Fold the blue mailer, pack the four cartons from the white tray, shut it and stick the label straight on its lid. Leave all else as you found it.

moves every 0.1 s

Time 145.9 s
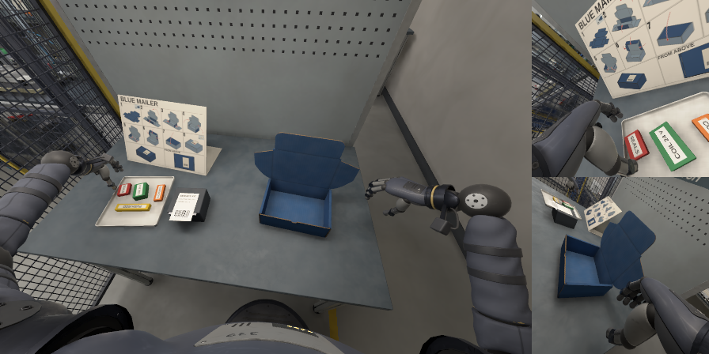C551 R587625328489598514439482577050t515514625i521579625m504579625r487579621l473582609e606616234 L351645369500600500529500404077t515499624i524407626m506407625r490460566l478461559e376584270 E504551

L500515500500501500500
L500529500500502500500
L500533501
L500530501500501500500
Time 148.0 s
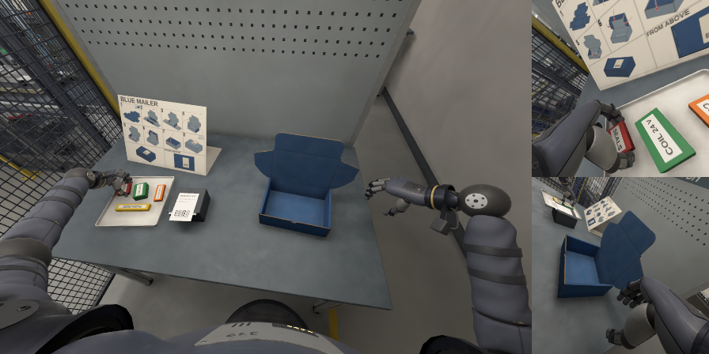C551 R587625328489598514439482577050t515514625i521579625m504579625r487579621l473582609e606616234 L350663370500600500526500404053t515487624i524419626m506419625r490460566l478461559e383592275 E504551

Lt500501500i500505500m500505500
Lt500497500i500501500m500501500
Lt500490499i500503499m500503499r500500498l501500498
Lt501482498i499506499m500505499r500500497
Lt501481497i499508499m500507498l501500497
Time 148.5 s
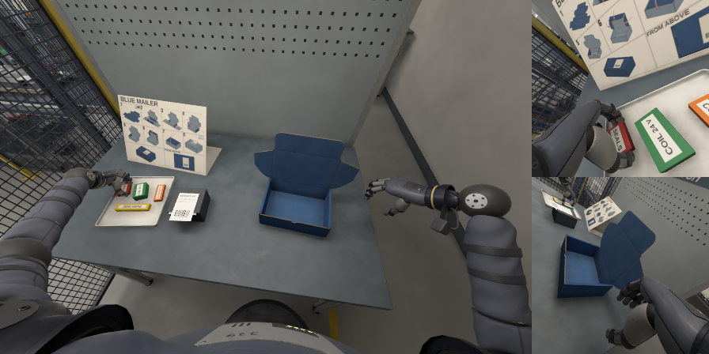C551 R587625328489598514439482577050t515514625i521579625m504579625r487579621l473582609e606616234 L351663370500600500526500404051t515486624i524420625m506420625r490460565l479461558e383592275 E504551

L500500500t501481497i499509499m500509498r500500497
L500487500r500500497l501500498
L501471500l501500498
L506457498r500500497l500500498e480479484
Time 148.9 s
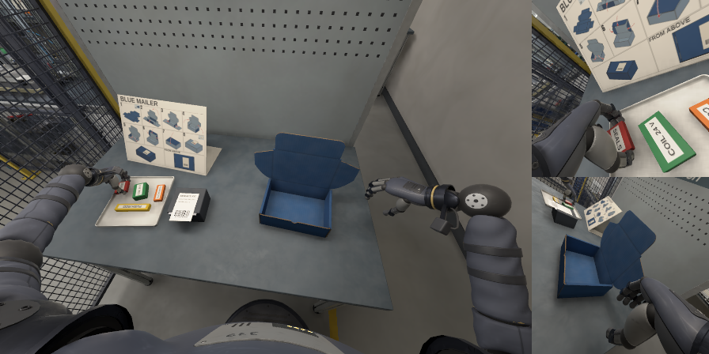C551 R587625328489598514439482577050t515514625i521579625m504579625r487579621l473582609e607616233 L351658369500600500526500404050t515485624i523420625m506420625r490460561l479461555e380590272 E504551

L515452496500501500500
L532464494500503500500r500499497l500500498
L549480493500505500500
L557491492500505499500
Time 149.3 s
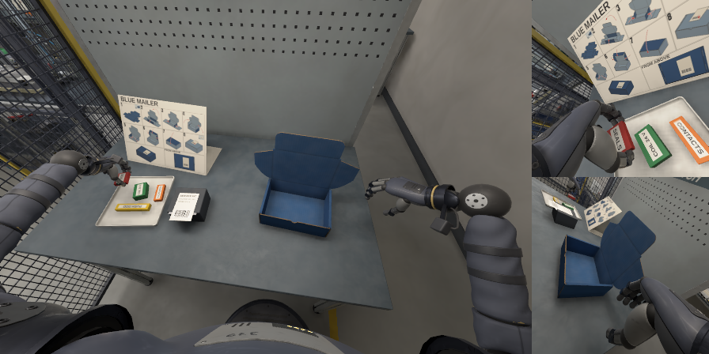C551 R587625328489598514439482577050t515514625i521579625m504579625r487579621l473582609e607616234 L364642368499600500522501403050t515485624i523420625m506420625r490459558l479461553e373582265 E504551

L558495492500505499500r500499498l500499498
L558497491499505499500
L558497491499505499500
L559497491500505500500r499499499l500499499
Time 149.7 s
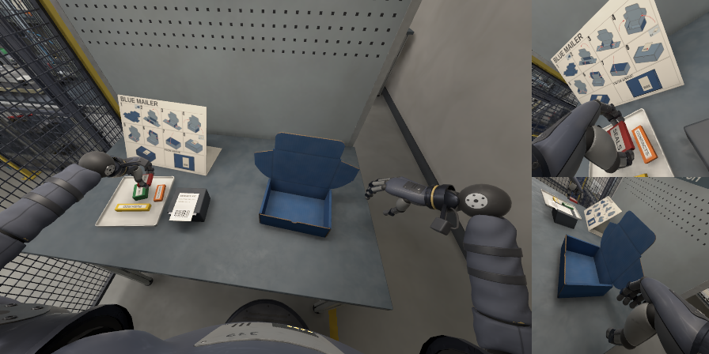C551 R587625328489598514439482577050t515514625i521579625m504579625r487579621l473582609e607616234 L390640364500600500515500401050t515485624i523420625m506420625r490459557l478460551e373583262 E504551

L559497492500505500500
L558497492500505500500
L557497492500505499500
L558497491499505499500
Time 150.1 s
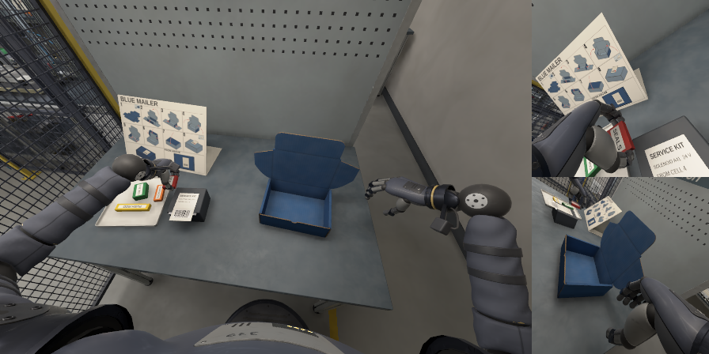C551 R587625328489598514439482577050t515514625i521579625m504579625r487579621l473582609e607616234 L416639360500600501508501400050t515485624i523420625m506420625r490458556l478459551e377591265 E504551

L558497491499505500500
L558496491500505500500e521518517
L558496491500505500500e523518518
L557497492500505500500e527519519
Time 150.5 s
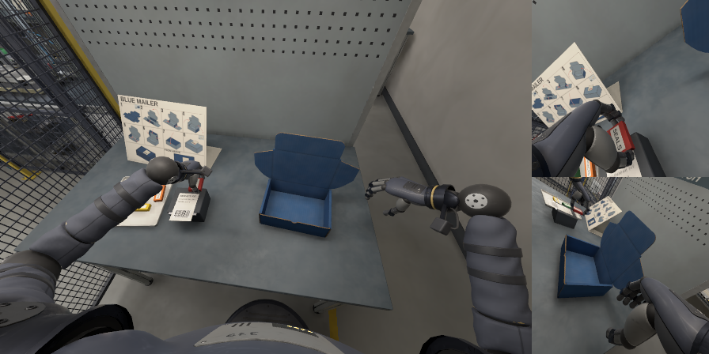C551 R587625328489598514439482577050t515514625i521579625m504579625r487579621l473582609e607616234 L441638356500600500500500400050t515485624i523420625m506420625r490458556l478459551e387599272 E504551

L557497491500505499500
L558497491500505499500
L558498491499505500500
L558499491499504500500
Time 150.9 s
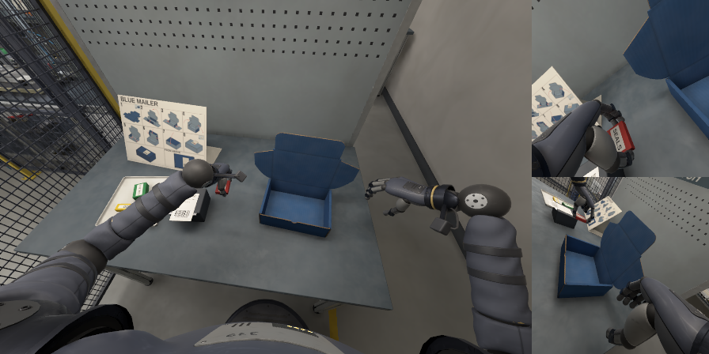C551 R587625328489598514439482577050t515514625i521579625m504579625r487579621l473582609e607616234 L467637352500600500493500400050t515485624i523420625m506420625r490458556l478459551e402608281 E504551

L558501492500504500500
L557502491500504500500
L557501491500503500500e542508516
L557502491501503500500e543505515
